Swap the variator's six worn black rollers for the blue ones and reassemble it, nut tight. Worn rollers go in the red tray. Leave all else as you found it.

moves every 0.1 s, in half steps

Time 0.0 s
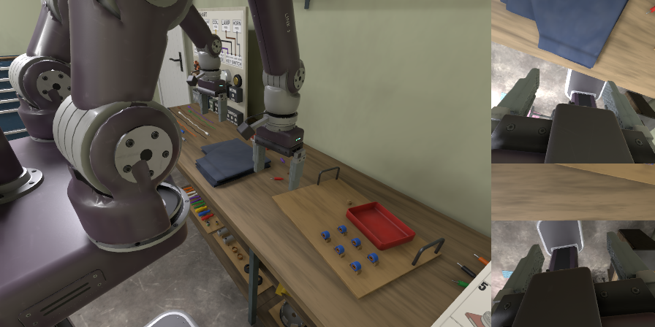C531 R520583375500600501571500430094e495466347 L472579467500600500571500430094e437477426

R498498499 L498498499
B500501498
B500502493
B501505487
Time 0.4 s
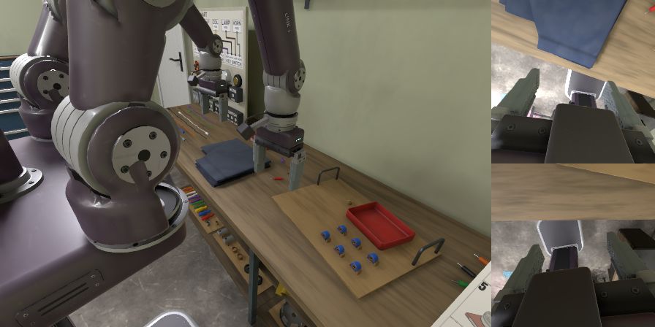C531 R520582375500600501570500429094e495466347 L473579466500600500570500429094e438477426

B502507480
B502510472
B503512465
B503514459
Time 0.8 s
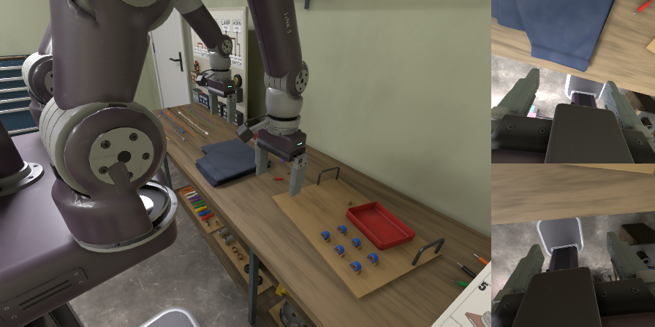C531 R520582370500600501564500423094e493466345 L481579466500600500564500423094e442477428

B504516453
B504518447
B505520441
B506522436
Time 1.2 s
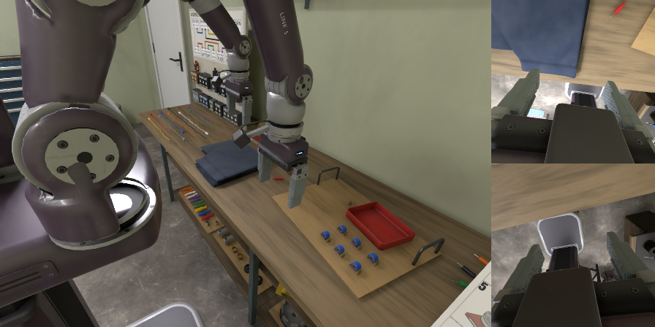C531 R520582362500600501553500415094e490466341 L495579462500600500553500415094e452477430

B507524431
B507525427
B507526423
B507527420
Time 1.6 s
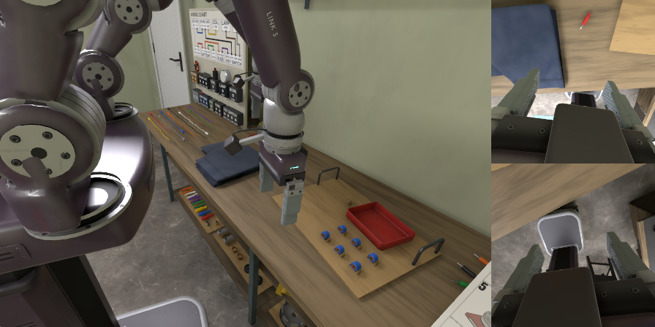C531 R518583349500600501531500405094e484466336 L517579452500600500531500405094e466477432

B507529417
B508530415
B508530413
B509530412
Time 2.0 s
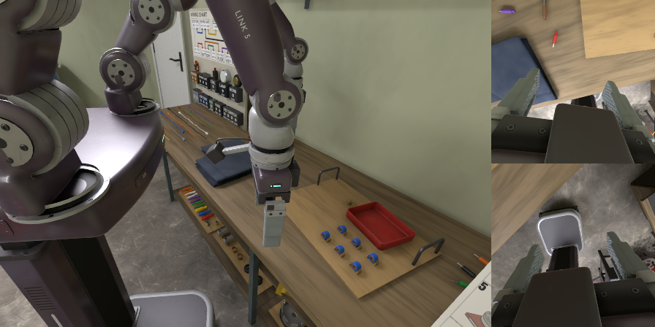C531 R511582337501600500506500400094e476466332 L536579437500600500507500400094e481477430

B509530412
B508530412
L498498498 B508529413
B508529414
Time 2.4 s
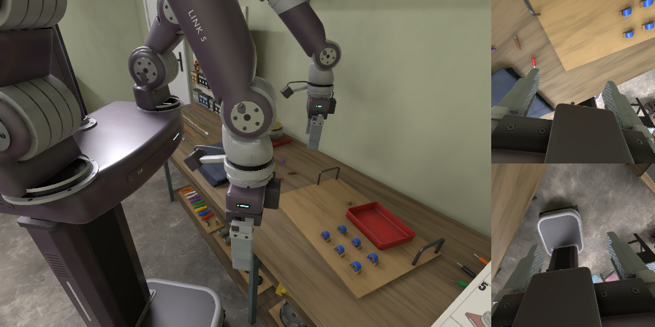C531 R502582326501600500481500402094e467466331 L552579416500600500481500402094e497477423

B508529416
B508528418
B508527422
B507526425
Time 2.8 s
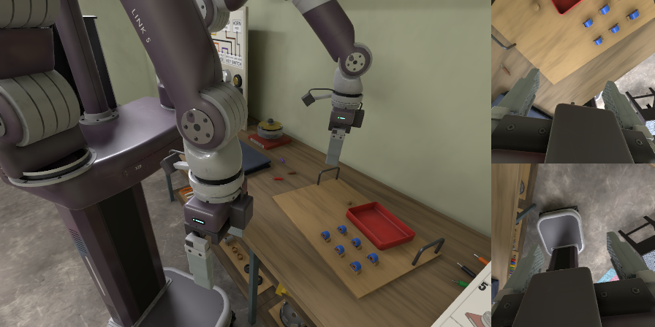C531 R493582319501600500461500408094e458466331 L560579397500600500461500408094e509477414

B506524429
B506522433
B505521438
B505519444
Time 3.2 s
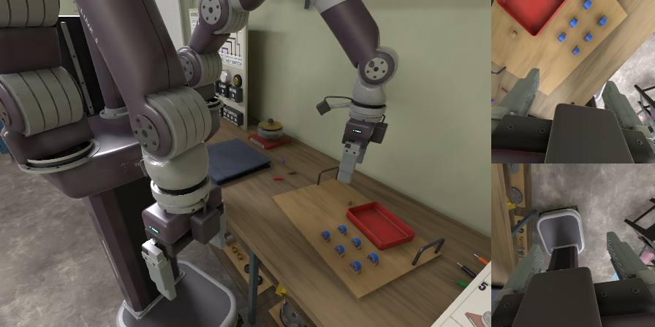C531 R482583314501600500442500419094e451466333 L564579376500600500442500418094e518477404

B504518450
B504516456
B503513462
B503510468
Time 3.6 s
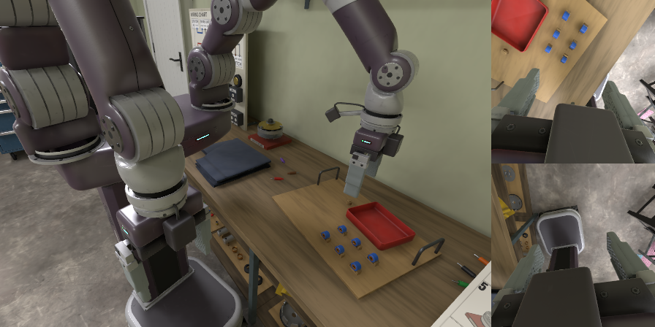C531 R476582312501600500432500426094e447466335 L565579363500600500432500426094e522477397

B502508475
B501506482
B500504490
hold
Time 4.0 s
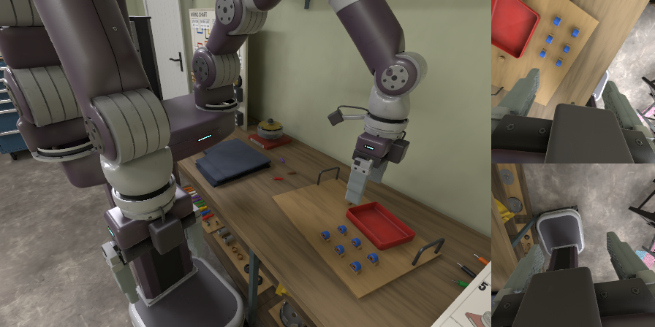C531 R473583311501600500429500429094e445466336 L565579359500600500429500429094e524477393

hold
hold
hold
L494500525500502500468
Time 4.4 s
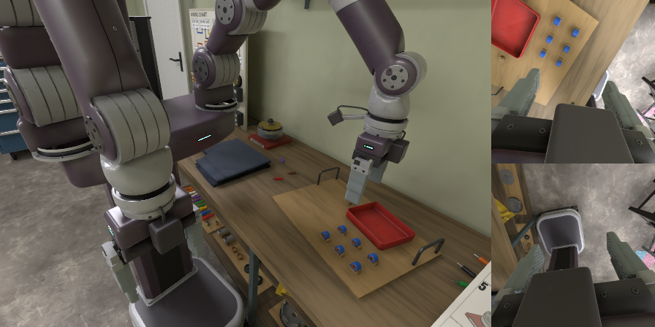C531 R473583311501600500429500430094e445466336 L565579359500600500429500429093e524477393

L488504553500504500500
L484506582500506500500
L481508600500508500500
L479508609500508500500
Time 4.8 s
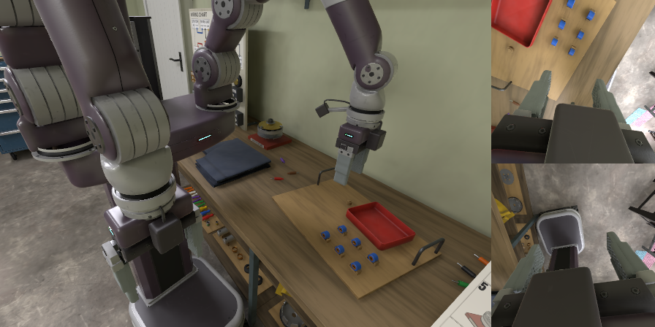C531 R473582312501600500429500429094e445466336 L561581377500600499426500433062e523472401

L478510611502508501500
L478510613502508501500
L479510612503510500500
L479508612503510500500
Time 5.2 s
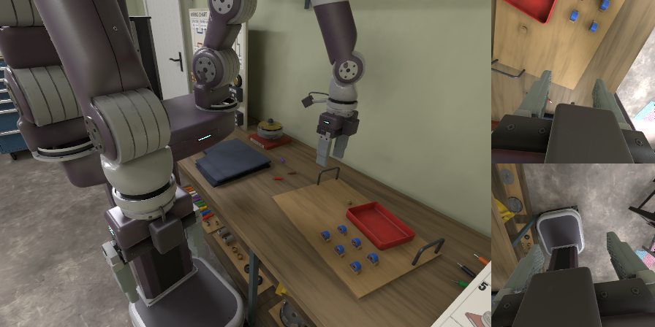C531 R473582312501600500429500429094e445466336 L558583400500600500422500438062e522468413

L477508612502508501500
L477510612502508501500
L478512613503508500500
L479510612501508498500
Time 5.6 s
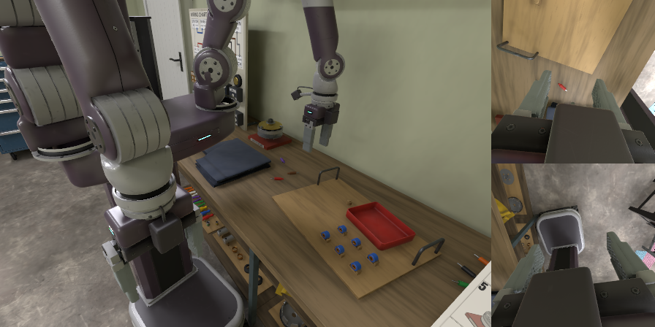C531 R473582312501600500429500429094e445466336 L554586423500600499418499443062e522466425

L477510612503508500500
L478508613503510500500
L479510612503510500500
L478510613503508500500
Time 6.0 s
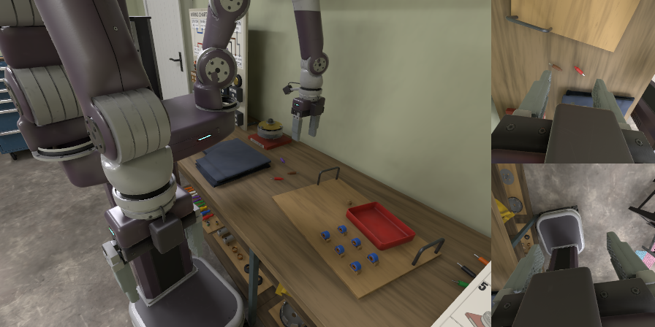C531 R473582312501600500429500429094e445466336 L550588446500600499414499448062e522467439

L478510613503508500500
L478510613503508500500
L479510612503508500500
L479510612504508501500
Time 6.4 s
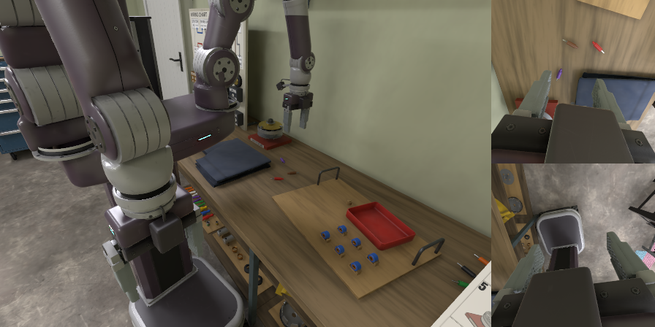C531 R473582312501600500429500429094e445466336 L546591470500600499412500453062e521470453

L478510613504510501500
L478510613503510500500
L478510613502508501500
L480510615503508500500
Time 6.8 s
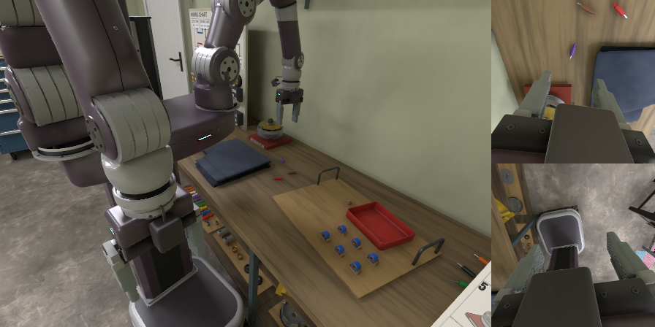C531 R473582312501600500429500429094e445466336 L542593493500600499409499459062e518474467

L478510613503508500500
L478510613503508500500
L478510613503508500500
L478510613504510501500
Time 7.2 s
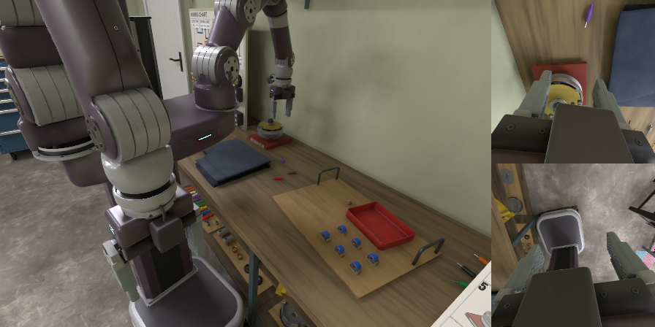C531 R473582312501600500429500429094e445466336 L538596516500600499406500465062e515481480

L479510612504510501500
L481508610503508500500
L482508601502506501500
L484506578502506501500
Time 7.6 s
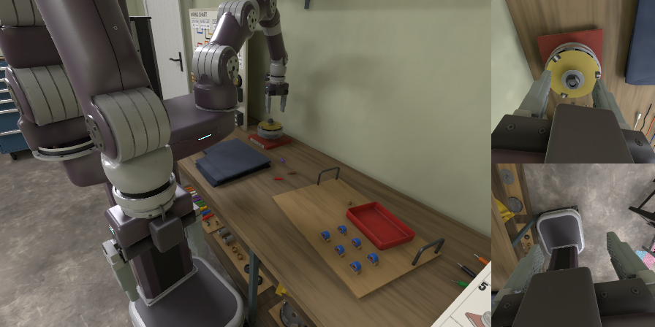C531 R473582312501600500429500429094e445466336 L535597536500600499405499470062e512492492

L490504554503510500500
L496500529503532500500
L498498509503556500500
L500498500501568498500
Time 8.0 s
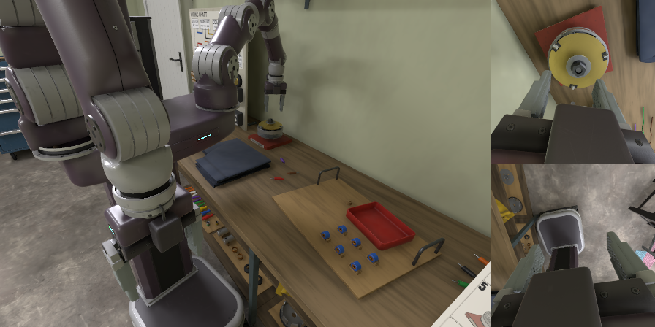C531 R473582312501600500429500429094e445466336 L534598543500600500400500498062e511496495

L498498499501566498500
L498498499500542500500
L498498499500516500500
hold
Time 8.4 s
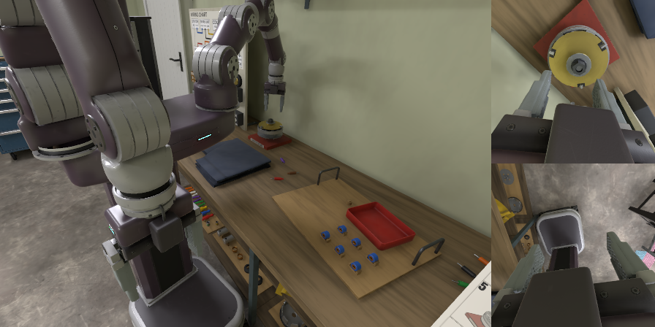C531 R473582312501600500429500429094e445466336 L533598543500600500403500524062e511496495

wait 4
L500496497
hold
hold
hold
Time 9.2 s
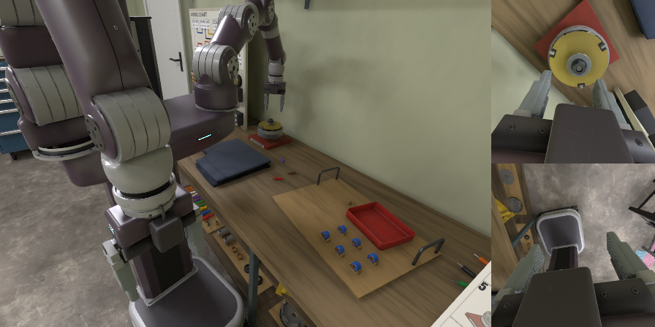C531 R473582312501600500429500429094e445466336 L534598543500600500403500523062e511496495

L496504499500494500472
L494512498500488500500
L491522498500480500500
L491526498500474500500
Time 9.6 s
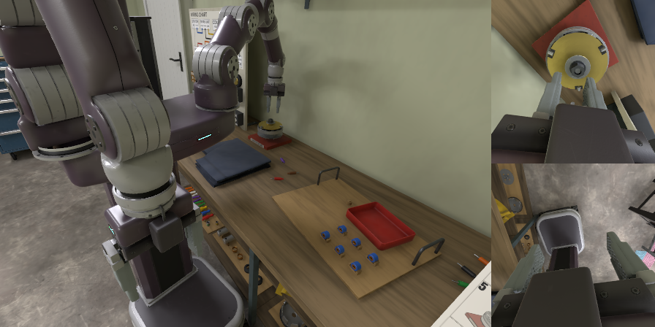C531 R473582312501600500429500429094e445466336 L533601543500600500401500515034e511497496

L491530498501470498500
L490530497501472498500
L491526498502476501500
L494522498502484501500
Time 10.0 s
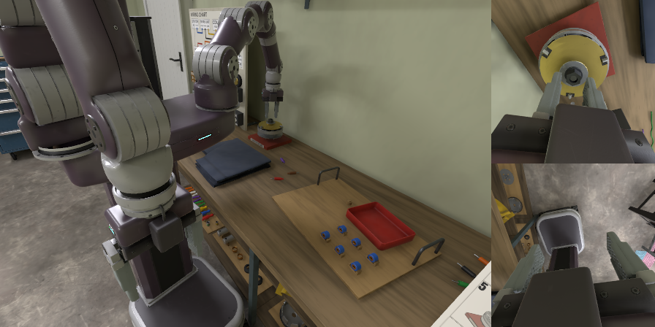C531 R473582312501600500429500429094e445466336 L531607543500600500400500495034e511501497

L497522498500492500500
L498520499
L498512499
L498504499
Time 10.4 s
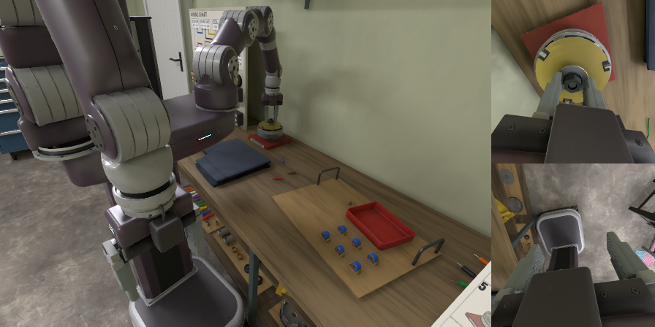C531 R473582312501600500429500429094e445466336 L531612543500600500400500492034e511504499

hold
hold
L500498497500500500466
hold
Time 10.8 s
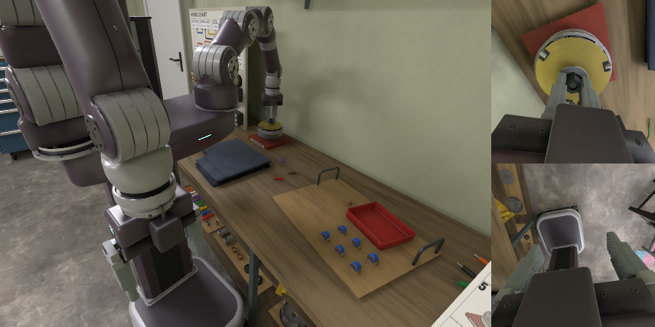C531 R473582312501600500429500429094e445466336 L531612543500600500400500492021e511504499

hold
hold
L498498499500476500500
L498498499500434500500
L498498499500402500500
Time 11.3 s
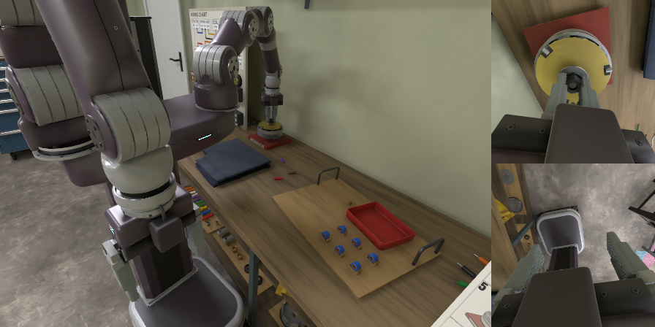C531 R473582312501600500429500429094e445466336 L531612543500600500404500471021e511504499

L498498499500392500500
L498498499500390500500
L498498499500390500500
L498498499500390500500
